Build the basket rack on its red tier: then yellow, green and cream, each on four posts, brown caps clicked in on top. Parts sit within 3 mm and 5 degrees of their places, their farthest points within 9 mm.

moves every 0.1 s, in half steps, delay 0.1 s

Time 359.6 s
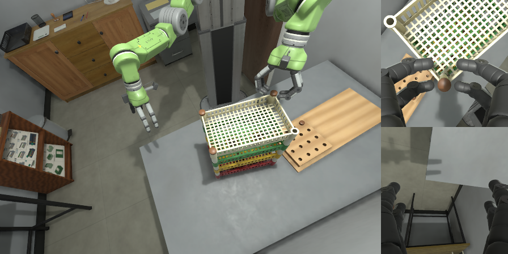C559 R423643349488596473563487423126t518426647i518574647m482574647r482426647e463597435 L543618341475588460414500552029t518523631i518478631m482478631r482523631e567597435

L501494504
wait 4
L501500504
hold
hold
hold
Lt500494500i500506500m500506500r500494500
Lt500489500i500511500m500511500r500488500
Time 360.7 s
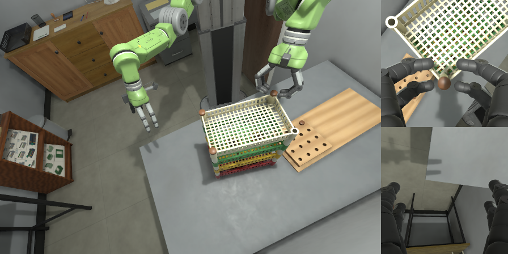C559 R423643349488596473563487423126t518426647i518574647m482574647r482426647e463597435 L544617341475588460414500552028t518523631i518478631m482478631r482523631e567596435

Lt500499499i500502499m500502499r500498499
Lt500498498i500505497m500505497r500495497
Lt500499500i500504500m500504500r500496500
Li500504501m500504501r500496501
Lt500497501i500503501m500503501r500496501
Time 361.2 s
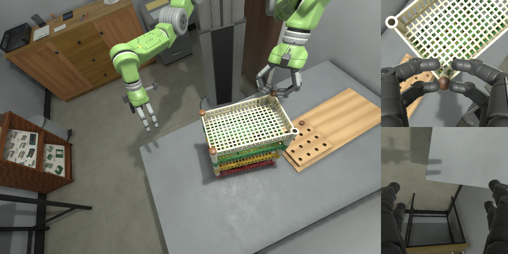C559 R423643349488596473563487423126t518426647i518574647m482574647r482426647e463597435 L544617341475588460414500552014t518516630i518486629m482486629r482514629e567596435

Lt500496500m500502500r500498500
Lt500498499i500503498m500503498r500497498
Lt500496497i500508496m500508496r500492496
Lt500501500i500501500m500501500r500499500
Lt500498499i500503499m500503499r500497499
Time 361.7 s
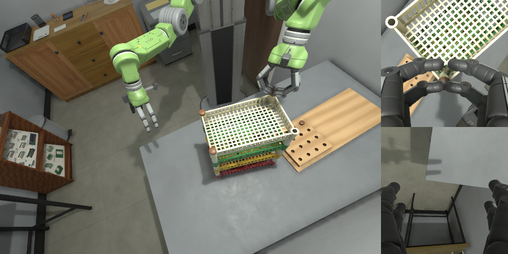C559 R423643349488596473563487423126t518426647i518574647m482574647r482426647e463597435 L544617341475588460414500552001t518511629i518493628m482493628r482507628e567596435

Lt500500502i500496503m500497502r500504502
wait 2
Lr500501501
L503504503
L503516503
L501526502
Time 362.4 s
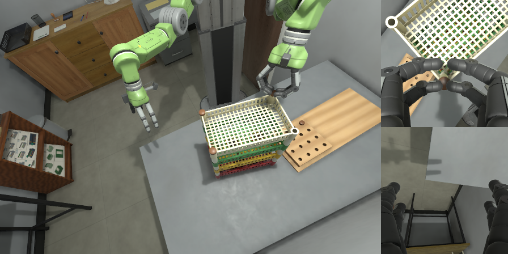C559 R423643349488596473563487423126t518426647i518574647m482574647r482426647e463597435 L544617341475588460414500552005t518511631i518490631m482490630r482511631e567596435

L501534502
L501544502
L503550501m500500503
L503552501r500501504
L504552499m500500506r500501506
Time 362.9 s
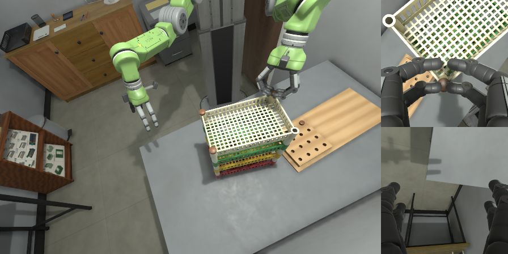C559 R422643350488596473563486423126t518426647i518574647m482574647r482426647e463597435 L544619341475588458414501552005t518511631i518489631m482489627r482510627e567598435

L504544499
L504532499m500500507r500501507
L503520497m500500508r500501508
L501514497r500502507
L502512499m500499506r500502506
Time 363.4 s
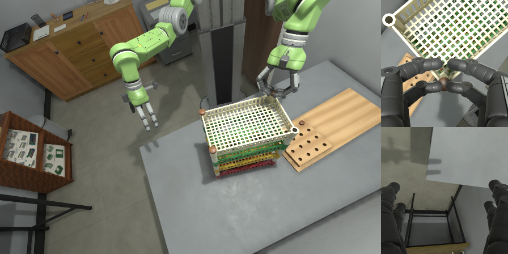C559 R422643350488596473563486423126t518426647i518574647m482574647r482426647e463598435 L544618341476588460414500552005t518511631i518489631m482490629r482510629e567597435

hold
Lm500497504
L500518500500500500500r500503503
L500518500m500497503r500503503
Lm500496503
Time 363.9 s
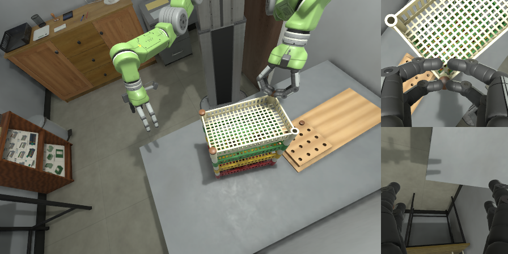C559 R423643350488596473563487423126t518426647i518574647m482574647r482426647e463597435 L544618341476588460414500552005t518511631i518489631m482491632r482510632e567596435

L500514500t500504500i500496500m500491502r500508502
L500504500t500510500i500490500m500484502r500516502
Re500498500 L503490501t500515500i500485500m500475501r500524501e500504494
L503472503t500517501i500482500m500469500r500530500e501500489
L523464507t500515504i500484504m500483502r500525502e508496493
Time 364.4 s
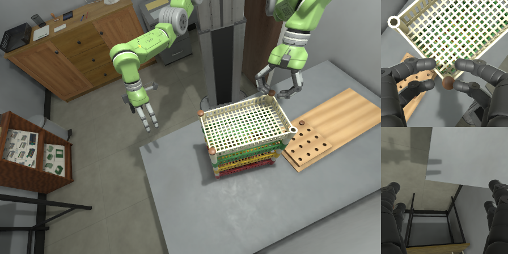C559 R423643349488596473563487423126t518426647i518574647m482574647r482426647e463597435 L544617341476589461414500552029t518523631i518478631m482473633r482526633e567596434

Re500498500 L556470515m500495502r500507502e518500498
L583494520t500504502m500503502r500497502e528510507
L594524521e532518519
Re499502498 L591552518r500496500e529530522
Re499498498 L579574515e523540524
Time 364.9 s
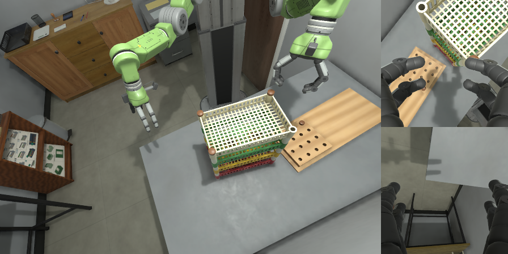C559 R423643350488596473563487423126t518426647i518574647m482574647r482426647e463597435 L560616344476588460414500552053t518535635i518465635m482464635r482537635e571598436

Re499496498 L566586513e517546526
Re499508498 L557594512r500499500e508526516
L551596512
L547598514
L544598512
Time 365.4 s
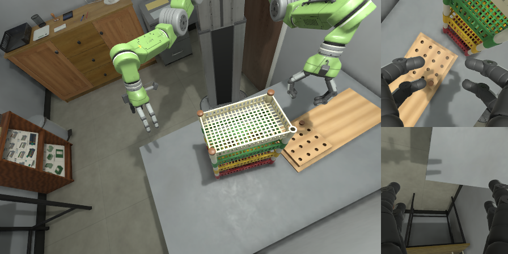C559 R423643349488596473563487423126t518426647i518574647m482574647r482426647e463598435 L575636347475589461415499552054t518535635i518465635m482465635r482535635e576607443

L543600509
L541602509
L539602510
L537602509
L532600508
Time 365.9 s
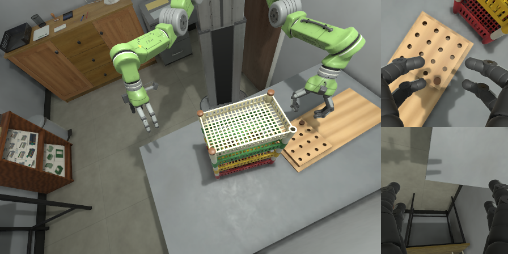C559 R423643349488596473563487423126t518426647i518574647m482574647r482426647e463598435 L587665349475588460415499552054t518535635i518465635m482465635r482535635e577616447

L526592508
L519578506
L512560504
L506544504
L503524501
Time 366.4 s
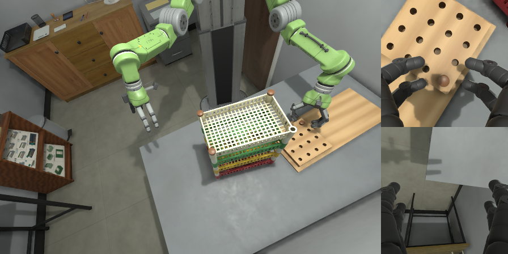C559 R423643349488596473563487423126t518426647i518574647m482574647r482426647e463598435 L592684350475588460415500552054t518535635i518465635m482465635r482535635e579621447

L501510502
hold
hold
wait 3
L498498501
hold
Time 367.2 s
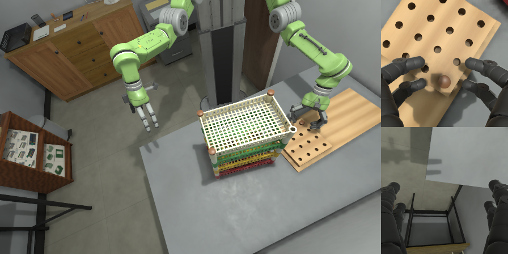C559 R423643349488596473563487423126t518426647i518574647m482574647r482426647e463598435 L592688350476588460414500552054t518535635i518465635m482465635r482535635e579622446

hold
hold
L501512502t500495496i500505496m500506496r500494496
L501522502t500489496i500511496m500511496r500489496
L501526502t500489497i500511497m500511497r500489497
L500518500i500509499m500509499r500491499
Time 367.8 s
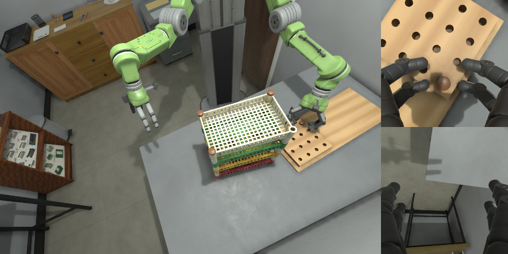C559 R423643349488596473563487423126t518426647i518574647m482574647r482426647e463598435 L592691350476588460414500552039t518527631i518472631m482472632r482528631e579622446

L499512503i500511500m500511500r500489500
Lt500494500i500506500m500506500r500495500
Lt500493500i500506500m500505500r500495500
Lt500502500i500502499m500502499r500498499
L501500502t500502498i500505497m500505497r500495497
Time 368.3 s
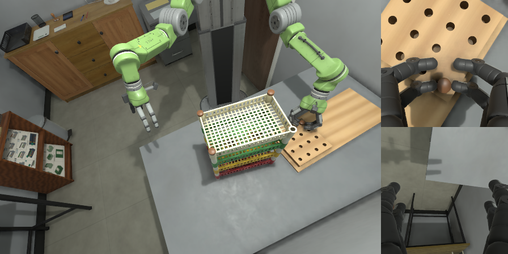C559 R423643349488596473563487423126t518426647i518574647m482574647r482426647e463598435 L592693350476588460414500552020t518519631i518483631m482482631r482518631e579623446

Lt500500497i500508495m500509495r500491495
Lt500495497i500509495m500511495r500489495
Lm500510495
Li500503499
hold
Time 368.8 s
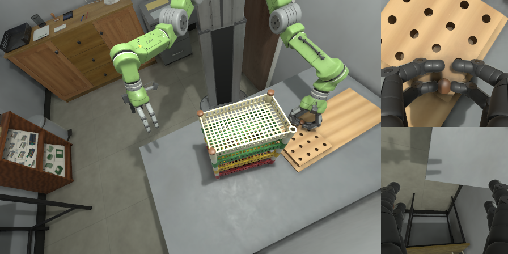C559 R423643349488596473563487423126t518426647i518574647m482574647r482426647e463598435 L592693350476588460414500552008t518517627i518492626m482484630r482516629e579623446

Le501514497
Lt500501500
hold
L501496502
L501480502
L498460501e499498503
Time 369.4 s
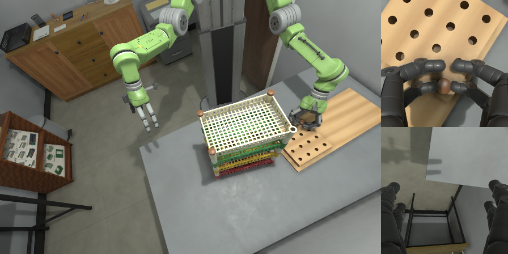C559 R423643349488596473563487423126t518426647i518574647m482574647r482426647e463598435 L592693350476588460414500552008t518517627i518493626m482484629r482516630e579623446

L492436494e497494499
L483422487e497488492
L475406477
L469400470
L466398467
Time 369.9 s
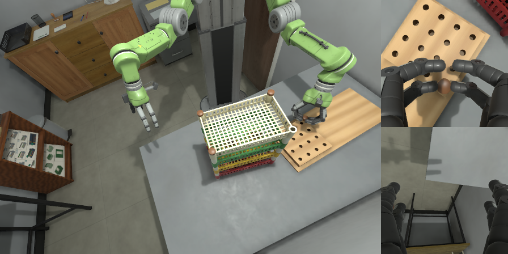C559 R423643349488596473563487423126t518426647i518574647m482574647r482426647e463598435 L589676347476588460414500552008t518517627i518493626m482484629r482516630e579621445

L465398465
L463400466
L462402464
L460402463
L459402461
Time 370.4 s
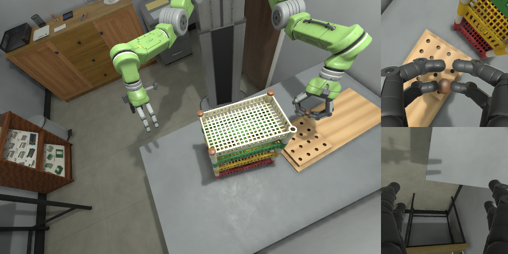C559 R423643349488596473563487423126t518426647i518574647m482574647r482426647e463598435 L580651338476588460414500552008t518517627i518493626m482484629r482516630e578612437

L456406458
L453408455
L450412452
L447416450
L441424446
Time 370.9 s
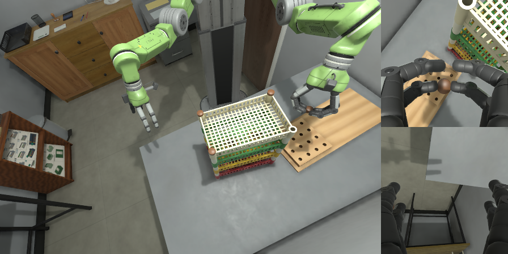C559 R423643349488596473563487423126t518426647i518574647m482574647r482426647e463598435 L568627326476589460414500552008t518517627i518493626m482484629r482516630e575599423

L441434444
L444452447
L451470455e480470454
L467492471
L482508485
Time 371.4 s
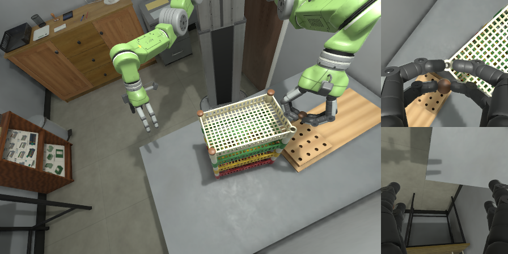C559 R423643349488596473563487423126t518426647i518574647m482574647r482426647e463598435 L554613312476589461414500552008t518517627i518493626m482484629r482516630e570586409

hold
L501504502
hold
hold
hold
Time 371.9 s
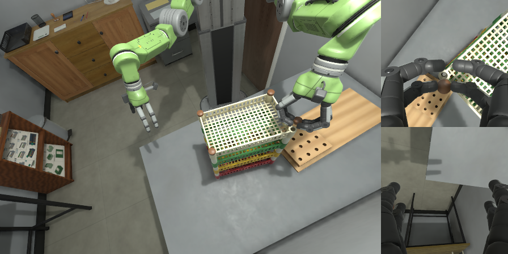C559 R423643349488596473563487423126t518426647i518574647m482574647r482426647e463599435 L551614310476588460414500552008t518517627i518493626m482484629r482516630e569586407

Re500488500 L496506495
L494516487
L494522487
L496524495
L497518499
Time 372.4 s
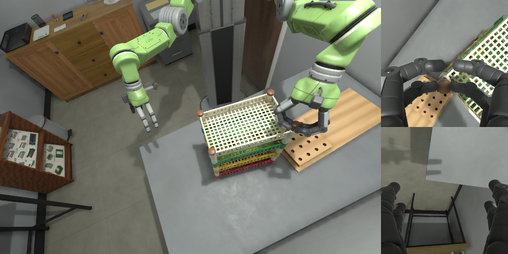C559 R423643349488596473563487423126t518426647i518574647m482574647r482426647e463597435 L550618308476589460414500552008t518517627i518493626m482484629r482516630e568586406

L501516502
L501510504
hold
hold
hold
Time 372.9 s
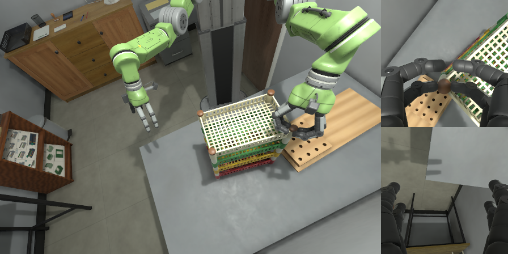C559 R423643349488596473563487423126t518426647i518574647m482574647r482426647e463597435 L549621307476588460414500552008t518517627i518493626m482484629r482516629e568587406

hold
Lt500501501i500496502m500506497r500494497
Lt500503503i500489504m500499500r500501500
Lt500505503i500485504m500495501r500506501
Li500488503m500494501r500506501
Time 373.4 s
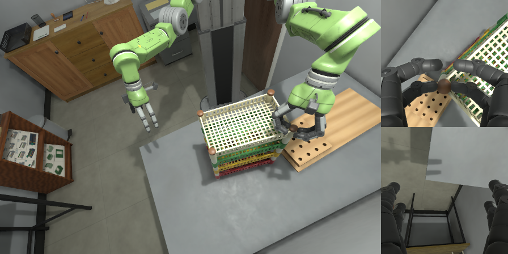C559 R423643349488596473563487423126t518426647i518574647m482574647r482426647e463597435 L549621307476588460414500552016t518519629i518487628m482482629r482517629e568587406

Lm500494501r500505501
Lm500497501
Lm500499500r500501500
hold
Lm500501500
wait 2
L501496502
L501488504
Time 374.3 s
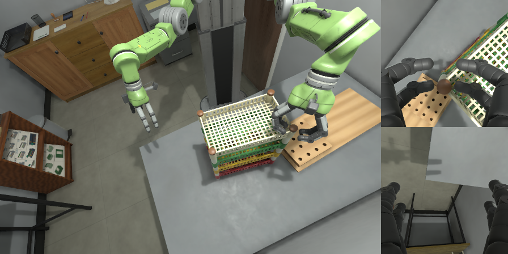C559 R423643349488596473563487423126t518426647i518574647m482574647r482426647e463597435 L549621307476588460414500552028t518522630i518478630m482478631r482523630e568588406

L503480503
L504478505
L504482505
L501490504
L501494502
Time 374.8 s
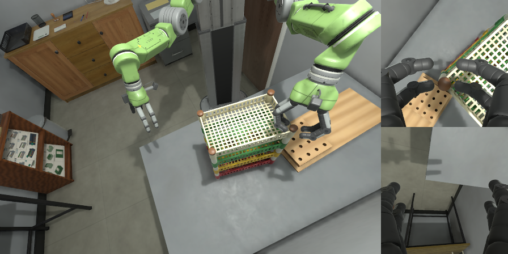C559 R423643349488596473563487423126t518426647i518574647m482574647r482426647e463597435 L550617307476588460414500552028t518522630i518478630m482478631r482523630e568586406

hold
hold
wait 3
L504498505
hold
hold
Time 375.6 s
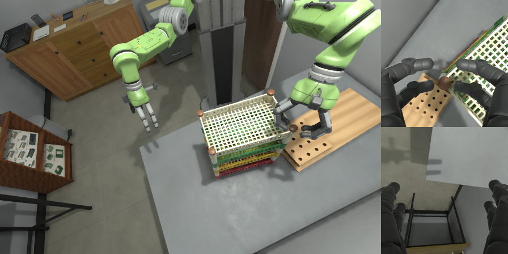C559 R423643349488596473563487423126t518426647i518574647m482574647r482426647e463597435 L550617307476588460414500552028t518522630i518478630m482478631r482523630e568585406

hold
Lt500495500i500505500m500506500r500495500
Lt500489500i500511500m500511500r500489500
Lt500489500i500511500m500511500r500488500
Lt500500499i500502499m500502499r500498499
Lt500504500i500501500m500501500r500499500
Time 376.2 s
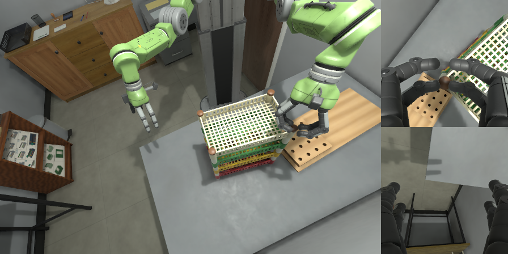C559 R423643349488596473563487423126t518426647i518574647m482574647r482426647e463597435 L550617307476588460414500552009t518512631i518487630m482487631r482513631e568586406

Lt500499500i500502500m500502500r500498500
hold
Lt500495500
Lt500498499i500504498m500505498r500496498
Lt500499500i500501500m500501500r500499500
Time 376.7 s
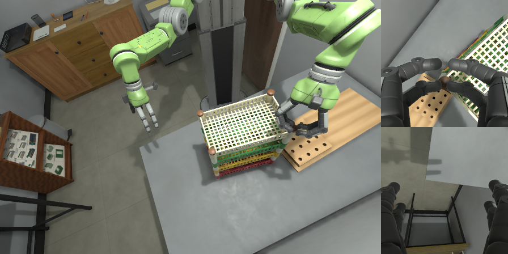C559 R423643349488596473563487423126t518426647i518574647m482574647r482426647e463597435 L550617307476588460414500552007t518512630i518489630m482489630r482511630e568586406

Lt500499499i500503499m500503499r500497499
Lt500500501i500499501m500498501r500501501
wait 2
L501504502
L501516502
L501528504
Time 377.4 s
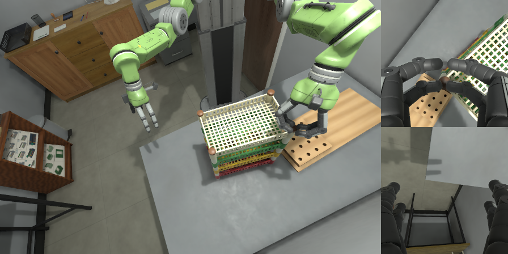C559 R423643349488596473563487423126t518426647i518574647m482574647r482426647e463597435 L550618307476588460414500552005t518511631i518490630m482490630r482510630e568586406

L502540506
L501550504
L501558504r500501503
L502562506m500501504
Lr500502506
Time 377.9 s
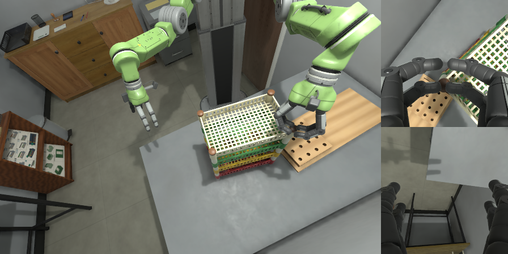C559 R422643350488596473563486423126t518426647i518574647m482574647r482426647e463597435 L550619307476588458414501552005t518511631i518490630m482488627r482510627e568587406

L504552505m500502506
L503536503r500502507
L503524503m500502507r500503508
L501514504
L501512504m500501505r500503506
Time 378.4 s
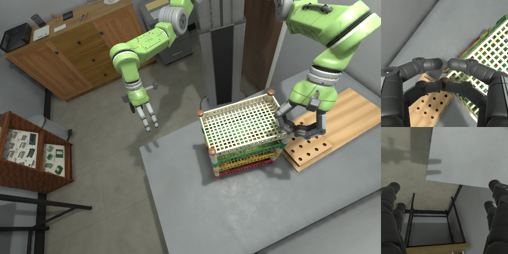C559 R423643350488596473563487423126t518426647i518574647m482574647r482426647e463597435 L550618307477589460414501552005t518511631i518490630m482490630r482510630e568586406

L501514504m500500504r500503505
hold
hold
L499518503501500502500m500499502r500503503
L499512503t500504499i500495500m500493501r500508502
L501504502t500510500i500490500m500486501r500516501
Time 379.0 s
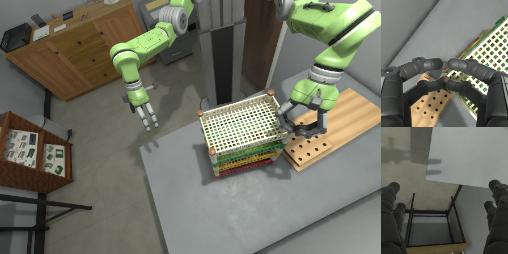C559 R423643350488596473563487423126t518426647i518574647m482574647r482426647e463597435 L550618307476588460414501552005t518511631i518490630m482491632r482510632e568586406

L501490504t500514500i500485500m500478500r500524500
L502472506499500503500t500517501i500482500m500471499r500530499
L513458521494504506500t500515504i500484504m500483502r500517502
L532458544486510513500m500494502r500505502
L549468564479514520500r500497502
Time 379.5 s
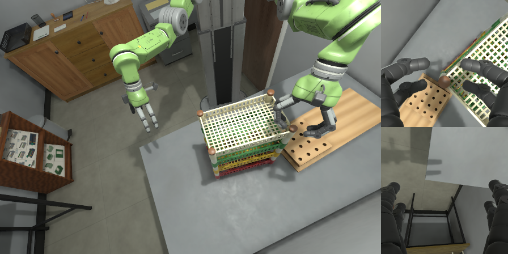C559 R423643349488596473563487423126t518426647i518574647m482574647r482426647e463597435 L550614307475588460415499552040t518529631i518473631m482467632r482535632e569585407

L557478574478516522500
L559488575476516523500
L559492573476518523500
Re499498498 L556496572477518525500e535548566
Re499496498 L554496572477518525500e531544561
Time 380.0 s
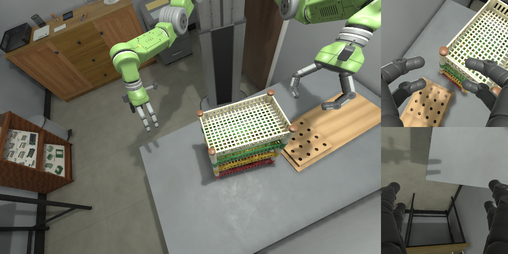C559 R423643350488596473563487423126t518426647i518574647m482574647r482426647e463597435 L561608323456573448422497562054t518535635i518465634m482465634r482535634e579597426

L554496572477518525500
L556492572474518524500
L556494572474518524500
L556496572476518523500
L550496565480516522500
